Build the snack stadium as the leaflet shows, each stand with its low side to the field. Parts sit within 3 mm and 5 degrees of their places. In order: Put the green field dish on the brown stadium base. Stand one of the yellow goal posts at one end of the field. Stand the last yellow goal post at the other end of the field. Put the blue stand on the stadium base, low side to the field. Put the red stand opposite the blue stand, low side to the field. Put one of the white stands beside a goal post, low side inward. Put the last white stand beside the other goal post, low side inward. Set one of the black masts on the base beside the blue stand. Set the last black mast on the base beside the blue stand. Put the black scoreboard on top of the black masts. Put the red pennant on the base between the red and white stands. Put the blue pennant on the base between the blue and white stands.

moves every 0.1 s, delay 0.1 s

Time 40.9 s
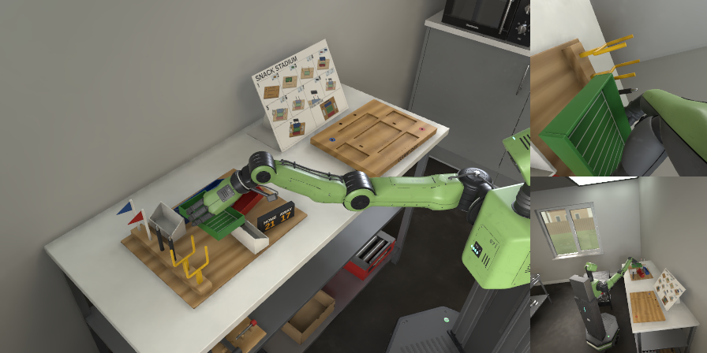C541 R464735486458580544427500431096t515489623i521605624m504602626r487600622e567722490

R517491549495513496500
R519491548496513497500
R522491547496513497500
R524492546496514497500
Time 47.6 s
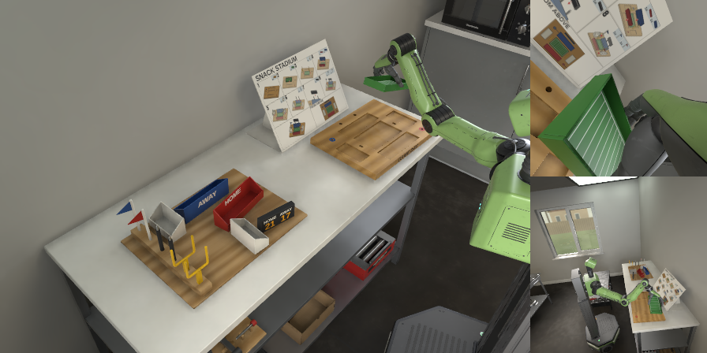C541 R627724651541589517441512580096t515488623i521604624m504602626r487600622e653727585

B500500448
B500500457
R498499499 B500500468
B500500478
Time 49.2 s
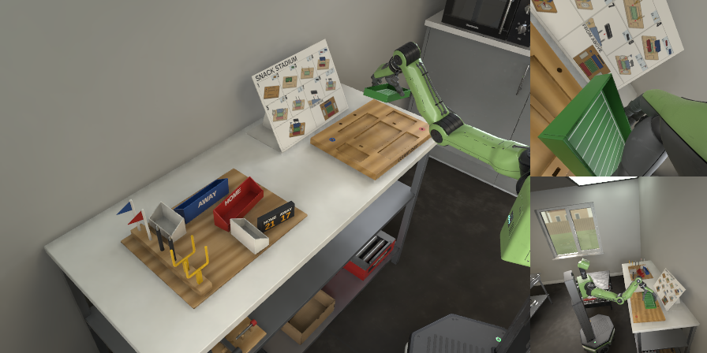C541 R615724629537590524429512569096t515489623i521604624m504601626r487600622e656728572

B467498573
R501499500500500500500 B470498566
B473498562
B477498553
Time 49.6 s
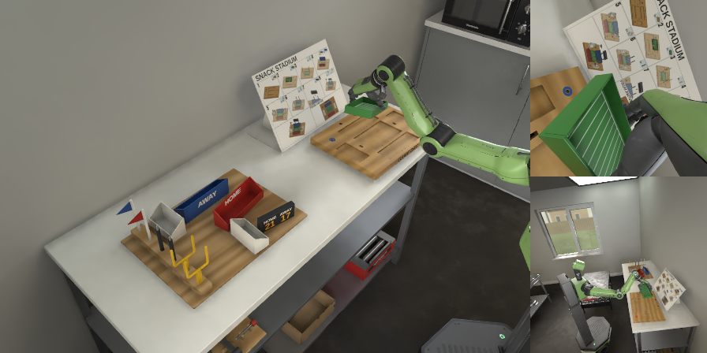C541 R592724604532590531415512552096t515488623i521604624m504601626r487600622e644728556

B482499541
B488499528
R501499502 B493499516
hold
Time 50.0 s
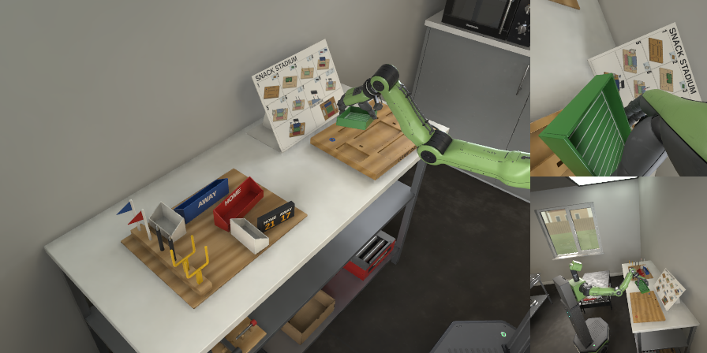C541 R583724589528590534410512543096t515488623i521604624m504601626r487600622e639728547

R500499501
hold
hold
R501499499
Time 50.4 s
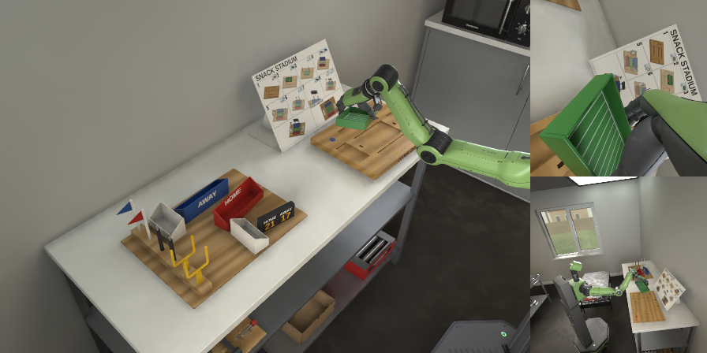C541 R583724589528590534410512542096t515488623i521604624m504601626r487600622e639727546

hold
hold
hold
R508510508502504499500
R517521517504509499500
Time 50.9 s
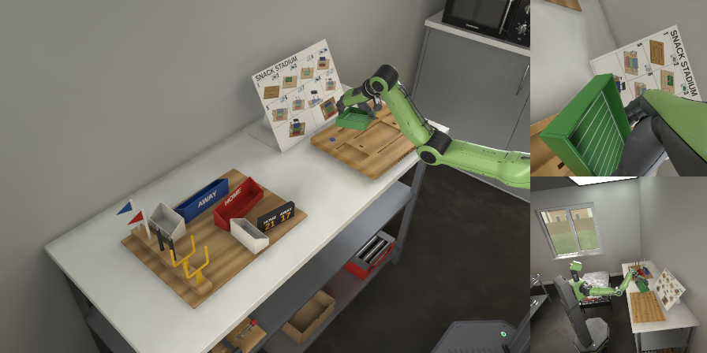C541 R582724589528590535410512542096t515488623i521604624m504601626r487600622e639727546

R525528524506513498500
R530530527508514498500
R534529527511514498500
R536526526513513498500t499517503i500485504
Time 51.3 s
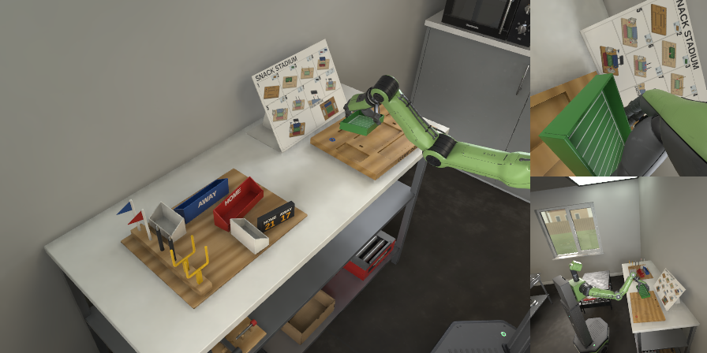C541 R592735598536586537419510557096t515488623i521604624m504601626r487600622e649736552

R535521523513512498500
R532518520513510498500
R524518514511506499500i499482504m500497500
R515518508507504499500
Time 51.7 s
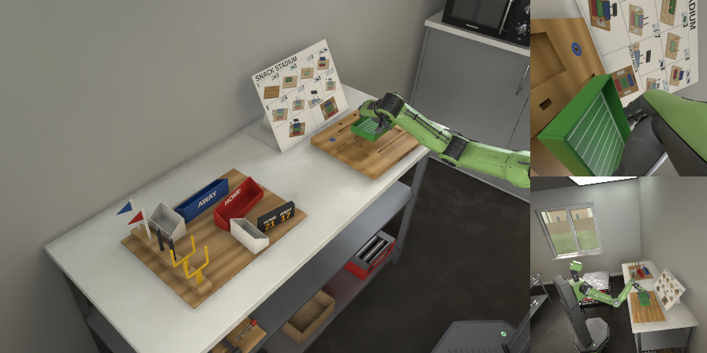C541 R607745609545577545430499571096t515488623i522606624m504601626r487600622e665742561

R507511503503502499500
R502504500
hold
hold
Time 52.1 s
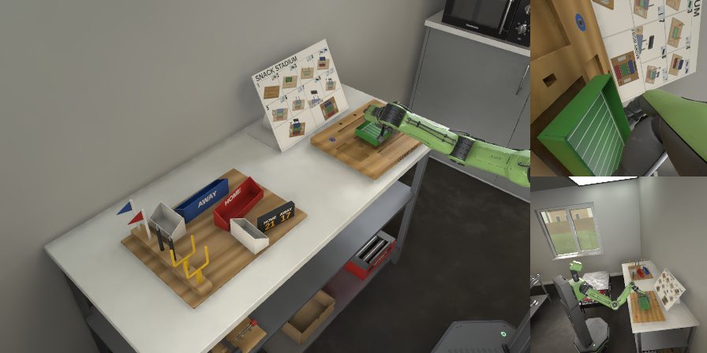C541 R611750611547573549432495574096t515488623i521603625m504601626r487600622e672743563

R500501500
R500504500
R500505499501500501500
R500505499
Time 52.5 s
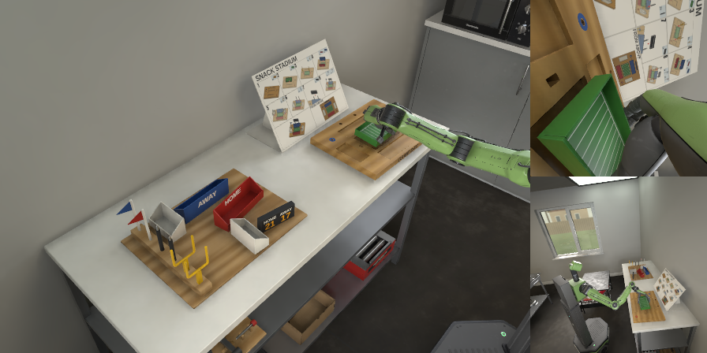C541 R611751611548573549433495574096t515488623i521603625m504601626r487600622e672743563

R500504500
R500504500
R500503497
R500501495500500501500
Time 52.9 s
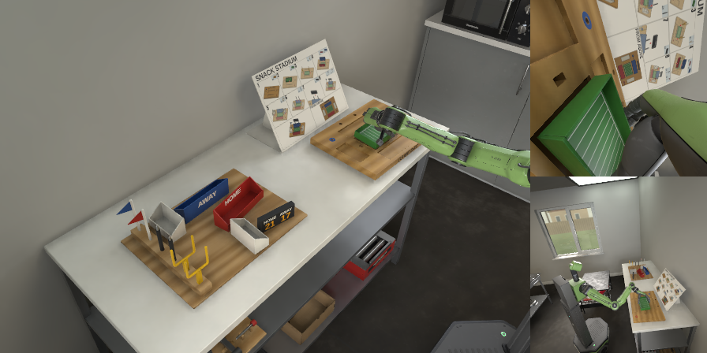C541 R611753612547573549433494574096t515488623i521603625m504601626r487600622e673744563

R500499494
R500499495
R500500497499500499500
R500502499498500499500
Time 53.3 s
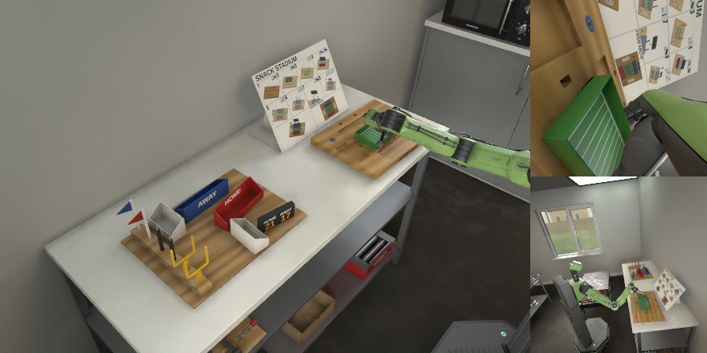C541 R611753610546574549433493574096t515488623i521604625m504601626r487600622e673745563

R499502499498500498500
R499502499498500498500
R499502500498500498500
R499502500498500498500
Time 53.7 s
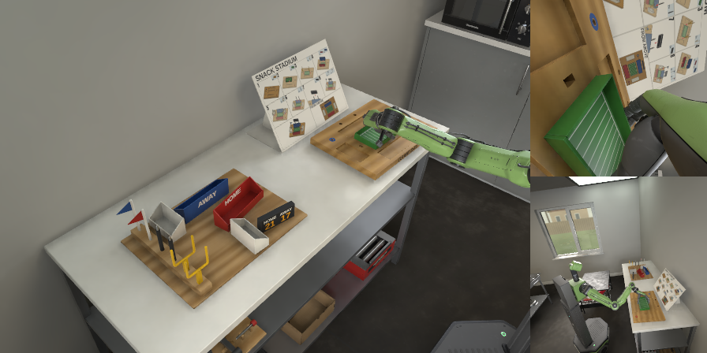C541 R611755610548574547433497574096t514488623i521604625m504601626r487600622e672745562

R499501500497500498500
R499501500497500498500
Rt501518504i500485504m499497501
hold
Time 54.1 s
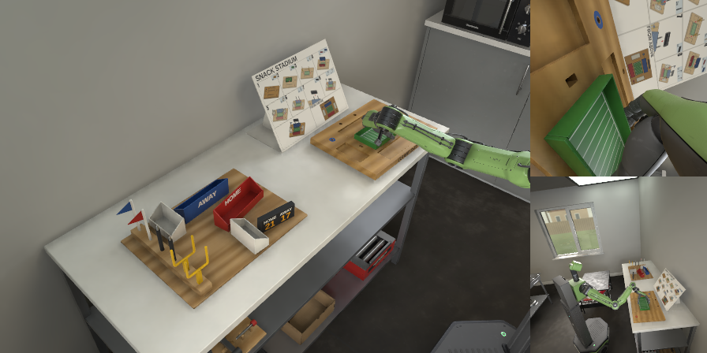C541 R610756610551574544433502574096t514488623i521604625m504601626r487600622e670745561

hold
hold
R500499499m500499500
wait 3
R500499499
hold
hold
Rt502520504i499484504
Rt502519504i499485504
Rt501509502i500493502
Rt500499500i501500500m500501500
Rt500498500i500501500m500502500r500502500
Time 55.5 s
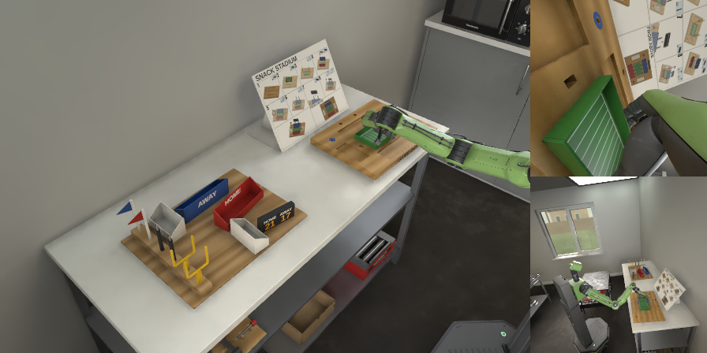C541 R610755611550574544433502574096t514486622i521605624m504600627r487600622e669745561

Rt500498499i500502499m500504499r500504500
Rt500498499i500503498m500505499r500505500
Rt501497498i500506497m500506498r500508498
Rt501499499i500503498m500505498
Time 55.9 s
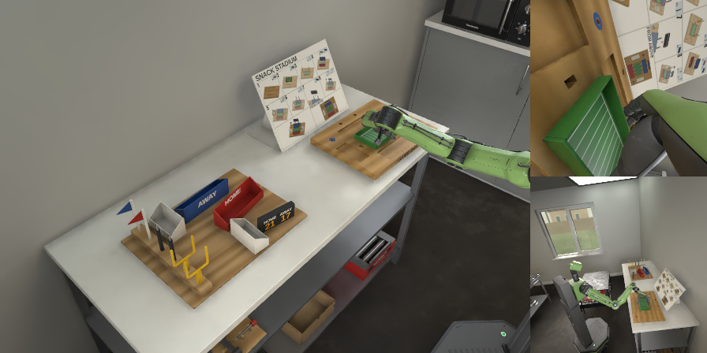C541 R610755610551574544433502574096t514482620i521607623m504605626r487605622e669745561

Rt501501500i500501500
R500500500t500502501m500502499
Rt500502501
Rt500502501i500499500
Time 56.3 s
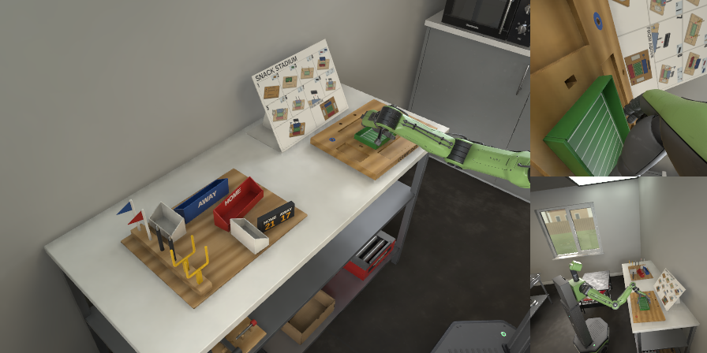C541 R610755610551574544433502574096t515482620i521610622m503609624r487610620e669745561

Rt500502501
Rt500501500
hold
R501496500
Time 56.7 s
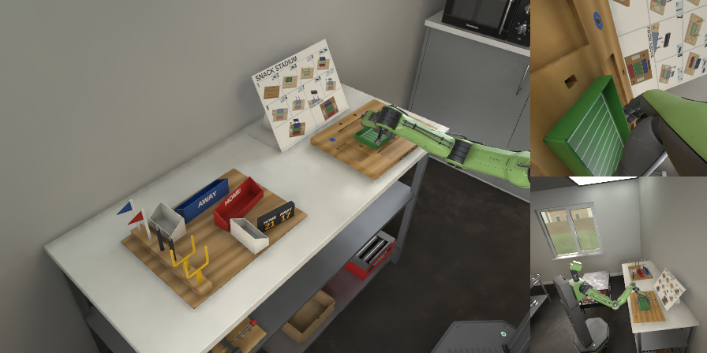C541 R610755610551574544433502574096t515484621i521609622m503609624r487610620e669745561

R501490500
R499482498499500502500
R494476496498500504500m501499500r500499501
R485477492496500508500t500508503i500492503m501490501r500491502
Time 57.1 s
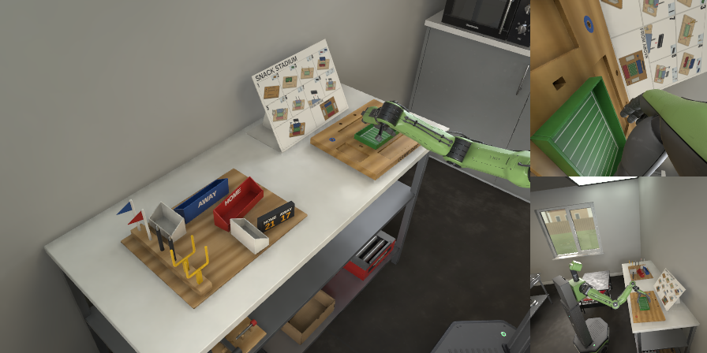C541 R610750610550575543433501574096t515484621i521609622m503609624r487610620e668744561

R474484486493500512500t500511503i500489503m500488501r500487502
R466487482492500515500r500489501
R462486479492500516500t500506501i500492501m500488501r500488500
R462482477492499516500i500487500m500487500r500489500
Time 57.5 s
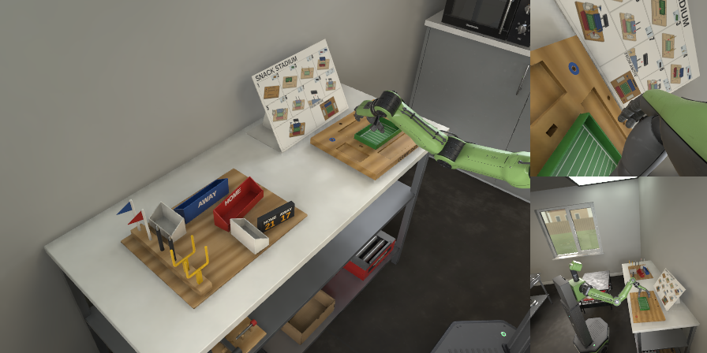C541 R598743604535587535433497574088t515495624i521599625m504597625r487597622e659741557

R461478476492499516500t500503500i500487500m500488500r500489500
R462475475492499516500t500510500i500488500m500488500r500489500
R463473474492498515500t500512500i500487500m500488500r500488500
R468474475493498513500t500512500i500488500m500488500r500488500
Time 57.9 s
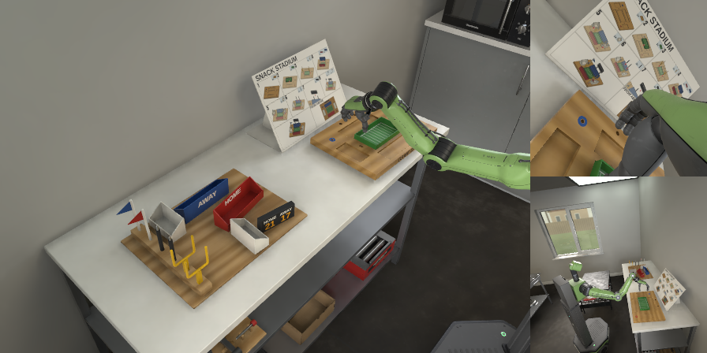C541 R581735593513596524434491574064t515502624i521583625m504581625r487582622e647737550

R473474477494498512500t500512500i500488500m500488500r500488500
R482482485496499508500t500512500i500488500m500489500r500488500
R491491493t500511500i500495500m500495500r500494500
Rt500511500i500495500m500497500r500496500
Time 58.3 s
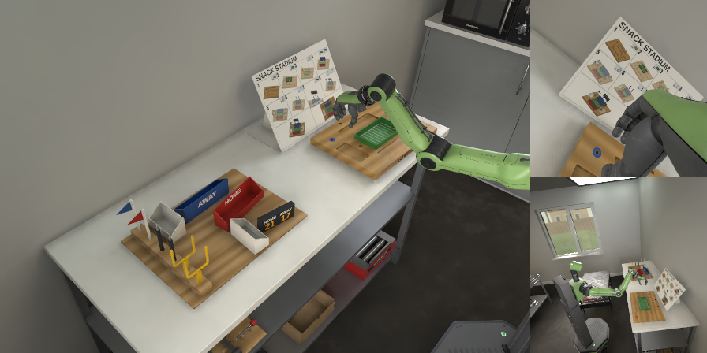C541 R571726584499599516434487574034t515517624i521567625m504566625r487567622e639732545

Rt500511500
Rt500504499i500495499m500497499
Rt500503500i500499500m500499500
Rt500505499i500497500m500499500 B504500504
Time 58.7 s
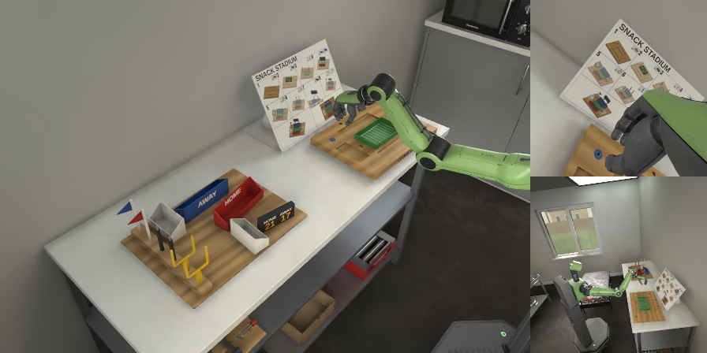C541 R570726584498599516434487574020t515527624i521563625m504563625r487565622e639732544

Rt501513497i500494498m500497499 B515500513
Rt500502500i500499500m500499500 B531501529
R496502499t500497501i500504500m500501500 B545502549
R494503496500499499500i500505501 B554504561
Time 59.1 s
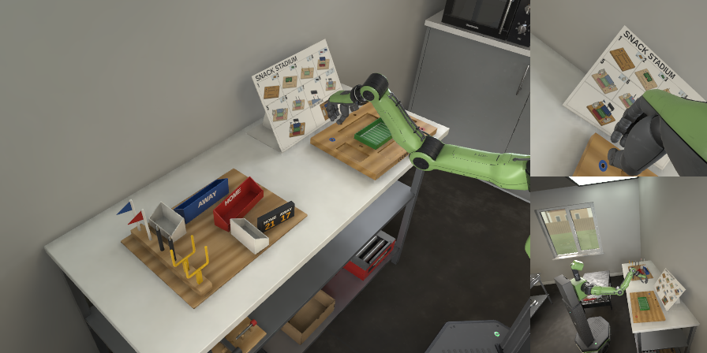C541 R559725581497599516432487572012t515534623i521560625m504562625r487564622e632732543

R497502497 B559505563
B559505561
B555505555
B547505547
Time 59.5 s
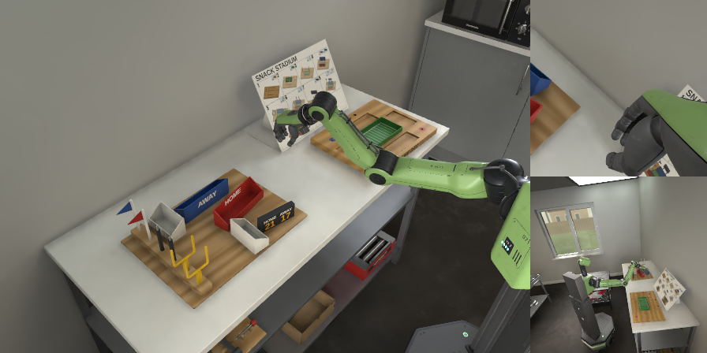C541 R515726551496599516421487559018t515530624i521564625m504563625r487564622e594732526

B535504534
B520503517
R504497503500501501500
hold
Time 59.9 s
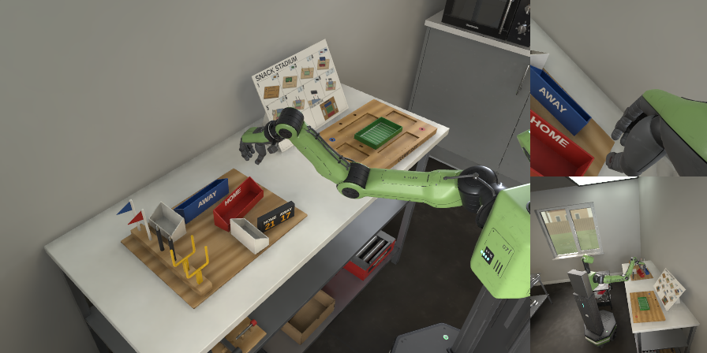C541 R494726532495599516416487552018t515530624i521564625m504563625r487564622e571732512

hold
hold
hold
hold
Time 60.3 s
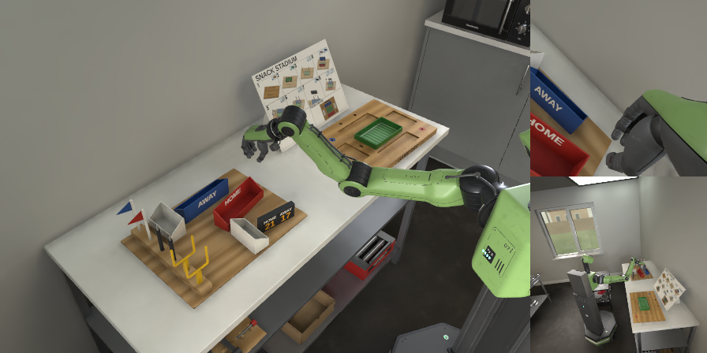C541 R495726533494599515416487553018t515530624i521564625m504563625r487564622e572732513

hold
R491503489497501504500 B500500500
R481507478494502508500
R475511469492502510500
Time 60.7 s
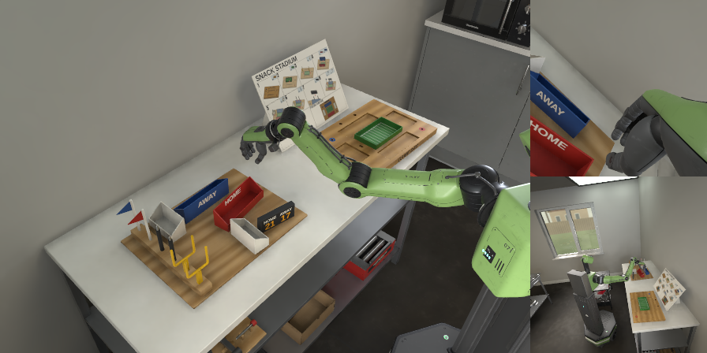C541 R492727530490599512417485555018t515530624i521564625m504563625r487564622e571732512

R474511465491502511500
R474510462489502512500
R474509460488502513500
R475510459488502512500
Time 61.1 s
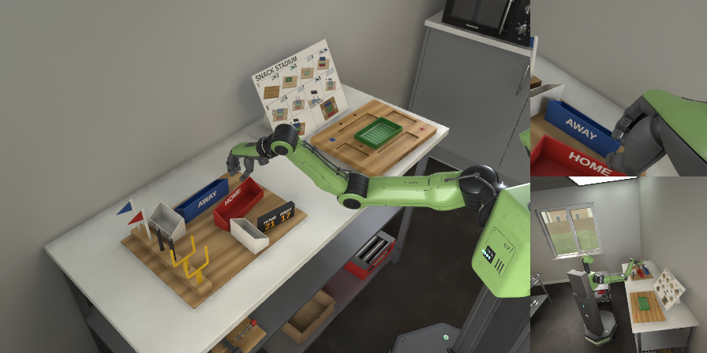C541 R481731515475597499422480560018t515530624i521564625m504563625r487564622e569736505

R477510458487502511500
R479508458486502511500
R481507458486501510500
R483507457486501510500
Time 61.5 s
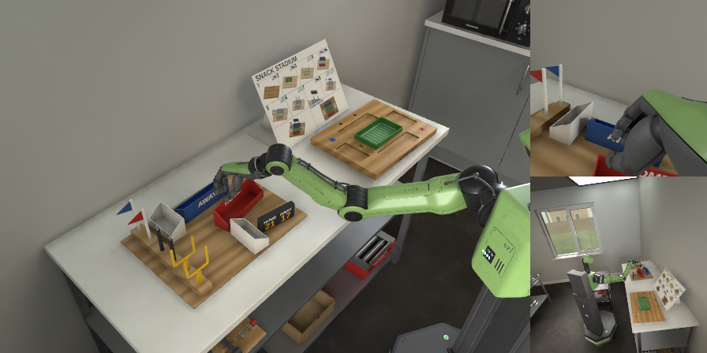C541 R471735497459589481427481566018t515530624i521564625m504563625r487564622e569741496

R485507458485501509500
R487507458484501509500
R489505459484501508500
R491505460485501507500
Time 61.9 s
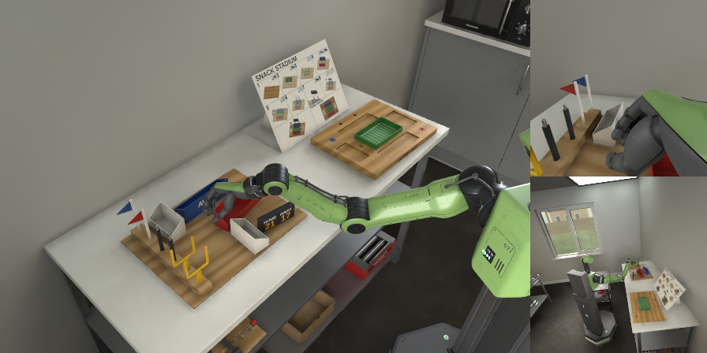C541 R465737478448577463430487570018t515530624i521564625m504563625r487564622e569745487

R492504462485500506500
R494503467487500506500
R496502474489500504500
R498501485494500502500
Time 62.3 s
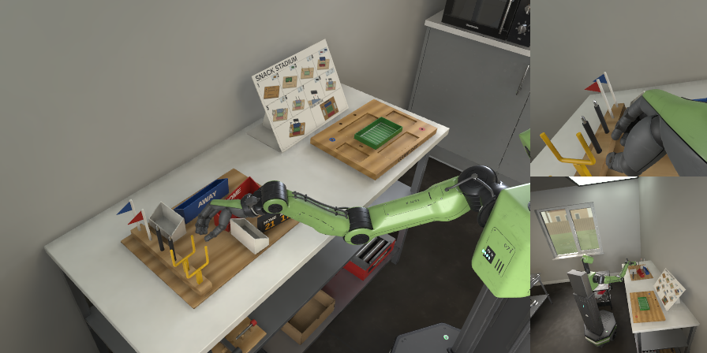C541 R462738463442563449431495573018t515530624i521564625m504563625r487564622e570748480

R499500495498500501500
R500500499
hold
hold
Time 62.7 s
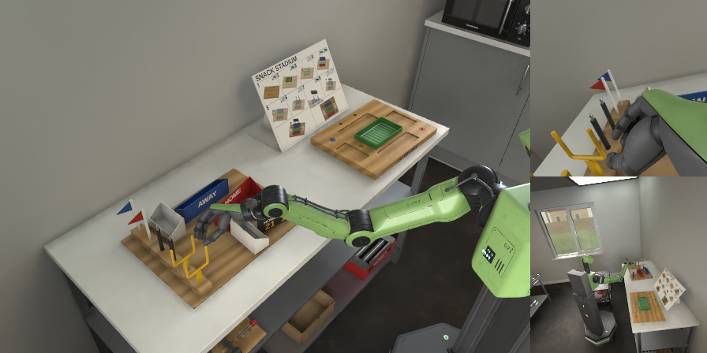C541 R461738461441561447432497573018t515530624i521564625m504563625r487564622e570749478

hold
R496503496499499500500
R491506492
R489507489499498500500
R489507489499498500500
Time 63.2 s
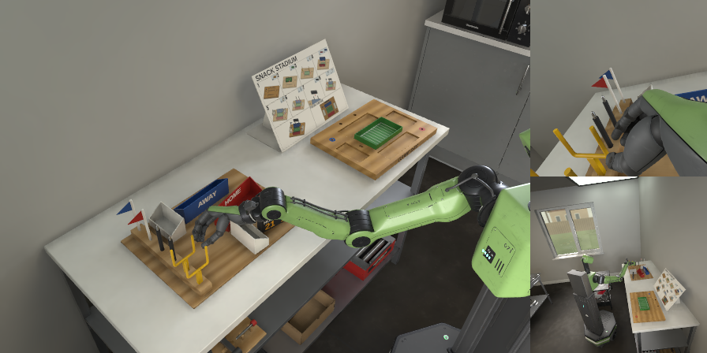C541 R459740459441560446431498572018t515530624i521564625m504563625r487564622e570748477

R489507489498499500500
R489507489498499501500
R490507489499498501500
R490507490499498500500
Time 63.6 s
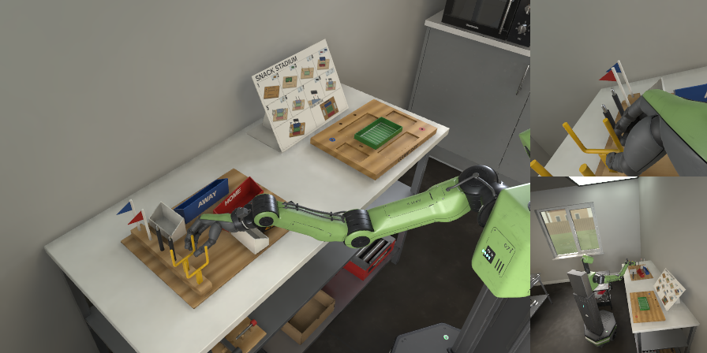C541 R455743454442559443429499571018t515530624i521564625m504563625r487564622e568744474

R490506490
R491507491499499500500
R494504494499499501500
hold
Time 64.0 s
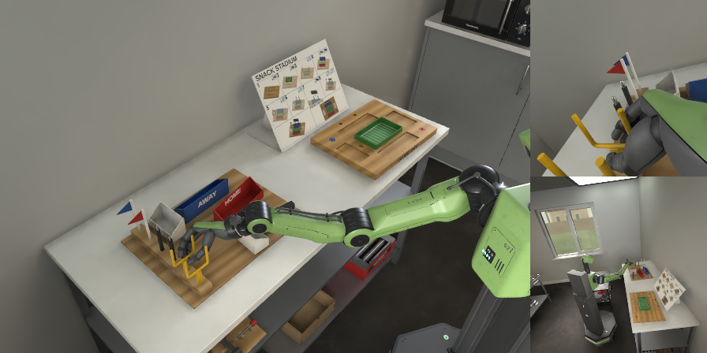C541 R450746449444558441428500569018t515530624i521564625m504563625r487564622e566740471

hold
hold
Rt500504500i500497500m500497500r500495500
Ri500496500m500496500r500494500
Rt500504500i500496500m500496500r500494500
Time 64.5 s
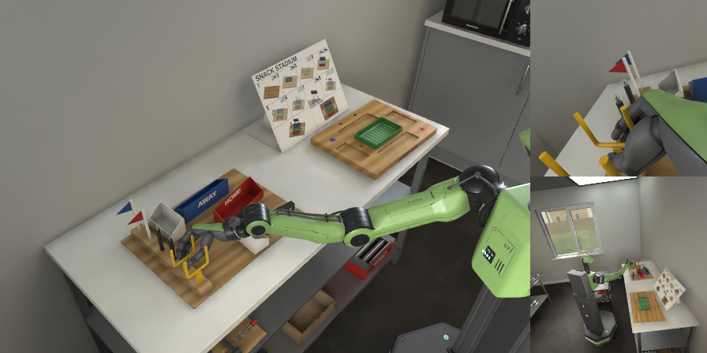C541 R450746449444557440427500569017t515531624i521563625m504563625r487563622e566739471

Rt500504500i500496500m500496500r500494500
Rt500504500i500496500m500496500r500494500
Rt500504500i500496500m500496500r500494499
Rt499502500i500495500m500498500
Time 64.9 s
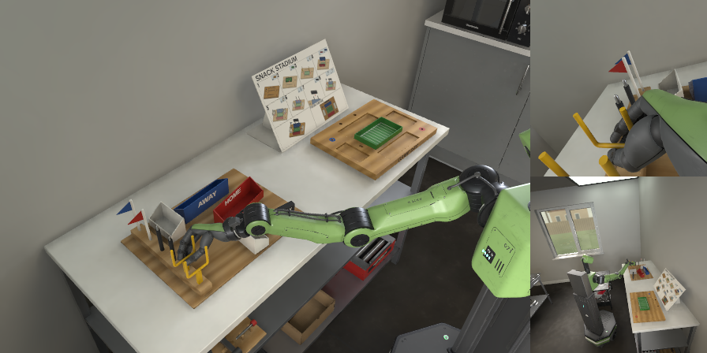C541 R450746449444557440427500569007t516536624i521558625m504558625r487555622e566739471

Rt500501500i500499500m500499500
Rt500507498i500498499m500498499
Rt501512496i500495498m500497499
R500499500t501515495i499493497m500496498
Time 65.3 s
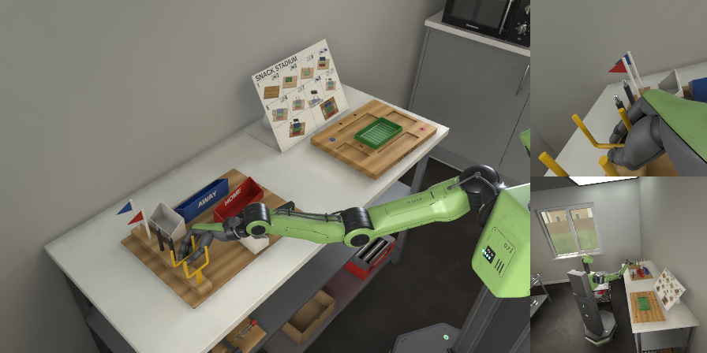C541 R450746449443557440427500569005t515536625i521556626m504557626r487551621e566739471

R500494500
R500488500i499491497m501494497r500499500
R500484500
R500482501
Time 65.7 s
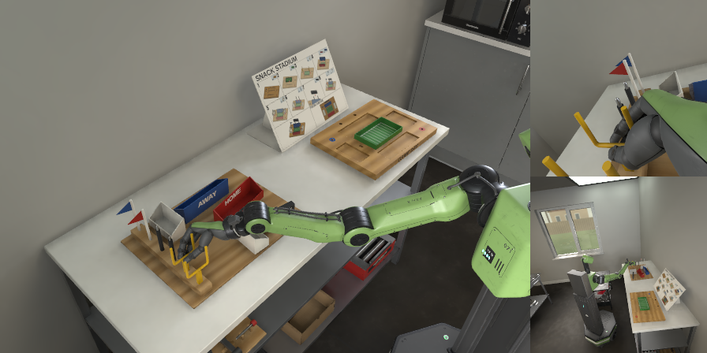C541 R450744449444557441427500569003t515538624i520556625m504557625r487551621e566738471

R501480508500502499500
R503479517499504499500
R507481530499506499500
R510483540499508499500
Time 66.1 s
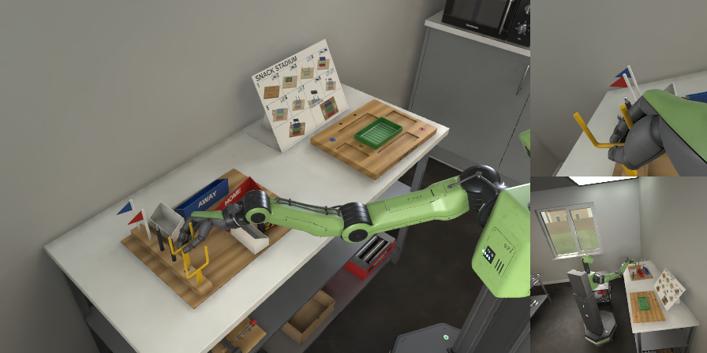C541 R450735453442557442429501571003t515538624i521556626m505557625r487550621e565735472

R512483545499509499500
R514483545499510499500
R517483544499510499500
R520482542499510499500
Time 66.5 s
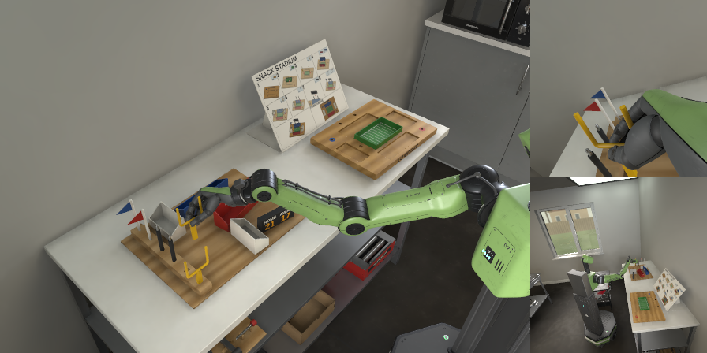C541 R455728471436557449439503579003t515538624i521556626m505557625r487550621e565738481

R523482541499510499500
R525482540499510499500
R527481537499510500500
R528482535500510500500
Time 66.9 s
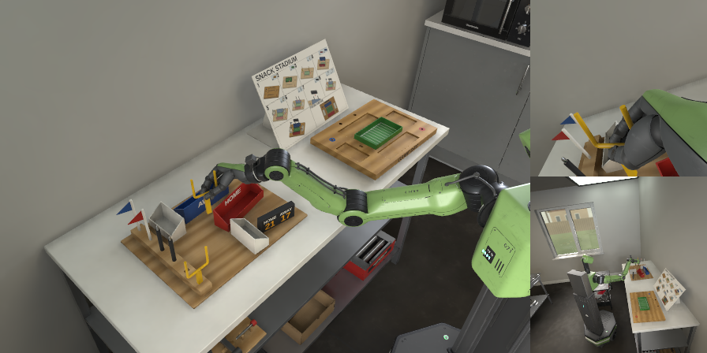C541 R464721489430557458452505587003t515538624i521556626m505557625r487550621e567740492

R527484530500509500500
R524487524500507500500
R514493513500504500500
R505497505
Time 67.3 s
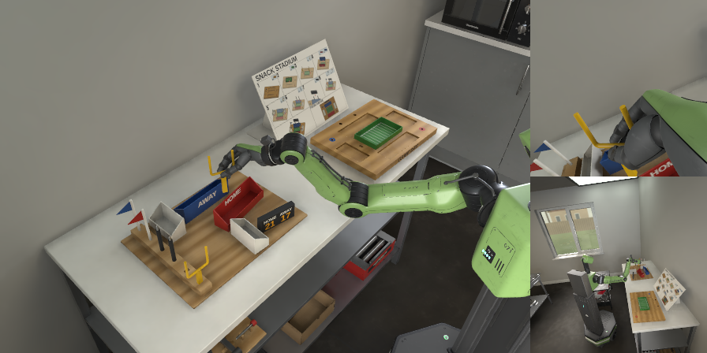C541 R475714502425557467463505593003t515538624i521556626m505557625r487550621e570741501

hold
hold
R505505510500503500500
R512511520500507499500t502513495
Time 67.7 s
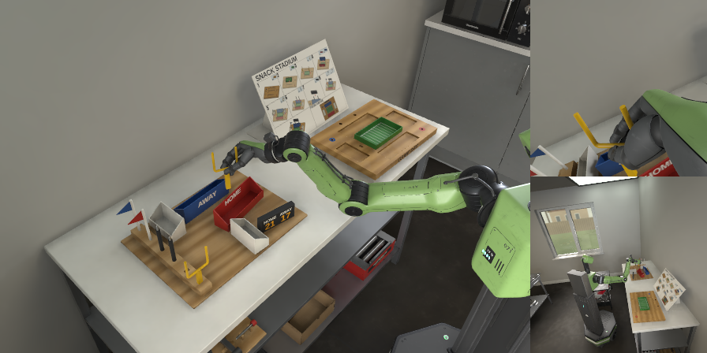C541 R476713504424557468465505593003t515538624i521556626m505557625r487550621e570741502

R518515529500509499500
R522515533501511499500
R525515535501512499500
R527514534501512499500
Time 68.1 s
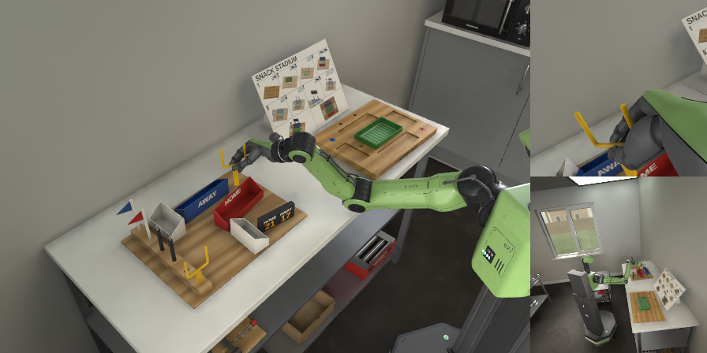C541 R483719515421558478477505597003t516538624i521556626m505556625r487550621e576745511

R525511529502511500500
R522508523502509500500
R514504514501506500500
hold
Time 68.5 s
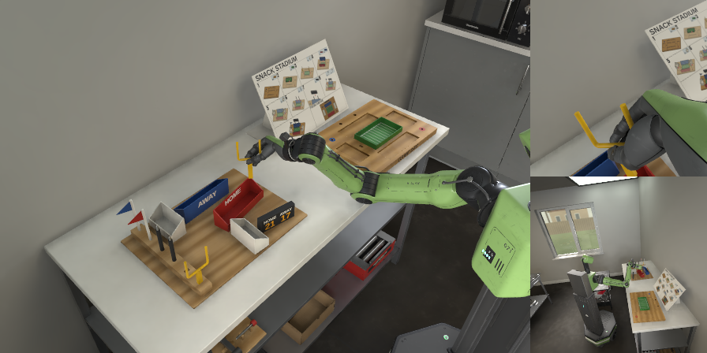C541 R493724528419558492493503600003t516538624i521556626m505556625r487550621e584748522

hold
hold
hold
B500500499
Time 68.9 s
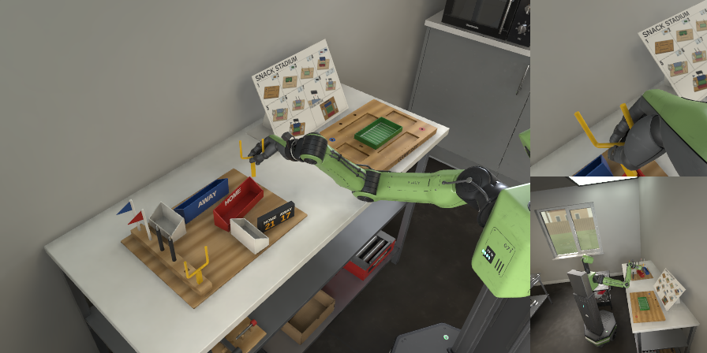C541 R494724529419558494495503600003t516538624i521556626m505556625r487550621e585748523

B500500492
B500500478
B500500462
R501500502 B500500448
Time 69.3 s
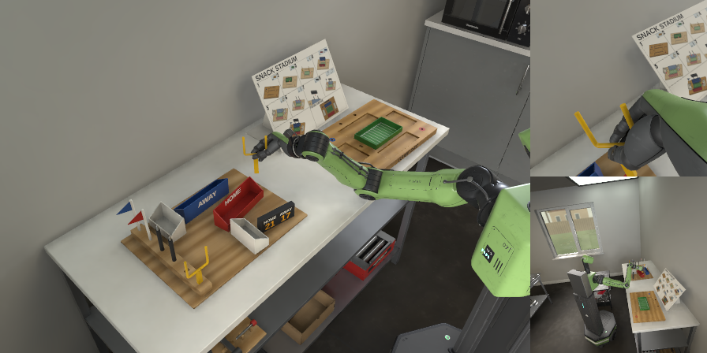C541 R498724536419558498499502600003t516538624i521556626m505556625r487550621e587748526

B500500438
R501499501 B500500430
B500500427
R501499500500500500500 B500500428
